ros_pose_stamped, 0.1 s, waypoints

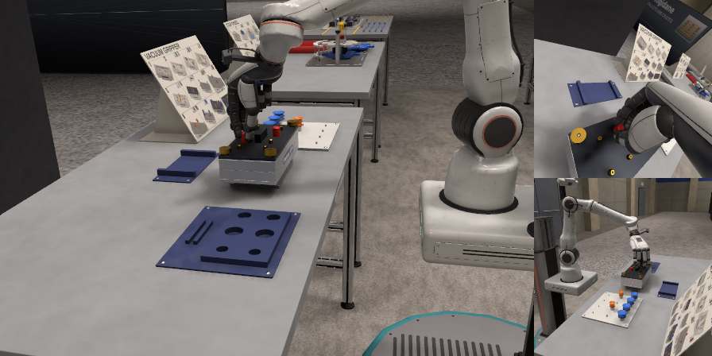R 596 45 111, 6 -2 -100, 63 -77 5, 6, tips 21 51 176, 34 79 178, 8 79 177, -14 61 80, -31 59 72. Base. Camera 251 1203 468, 23 -90 -37, -97 -23 -4
pose: {position: {x: 0.5959, y: 0.0454, z: 0.1112}, orientation: {x: 0.941, y: 0.336, z: 0.023, w: 0.018}}
gripper: {position: 0.0064}
thumb: {thumb_x: 0.0211, thumb_y: 0.0511, thumb_z: 0.1761}
index: {index_x: 0.0341, index_y: 0.0790, index_z: 0.1778}
middle: {middle_x: 0.0084, middle_y: 0.0786, middle_z: 0.1773}
ring: {ring_x: -0.0142, ring_y: 0.0610, ring_z: 0.0798}
little: {little_x: -0.0312, little_y: 0.0592, little_z: 0.0724}
base: {forward: 0.0000, left: 0.0000, turn_left: 0.000}

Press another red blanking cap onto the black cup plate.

pose: {position: {x: 0.5953, y: 0.0461, z: 0.1038}, orientation: {x: 0.941, y: 0.336, z: 0.023, w: 0.018}}
gripper: {position: 0.0000}
thumb: {thumb_x: 0.0239, thumb_y: 0.0676, thumb_z: 0.1710}
index: {index_x: 0.0314, index_y: 0.0681, index_z: 0.1735}
middle: {middle_x: 0.0081, middle_y: 0.0720, middle_z: 0.1744}
ring: {ring_x: -0.0144, ring_y: 0.0614, ring_z: 0.0795}
little: {little_x: -0.0302, little_y: 0.0582, little_z: 0.0731}
base: {forward: 0.0003, left: -0.0001, turn_left: 0.000}
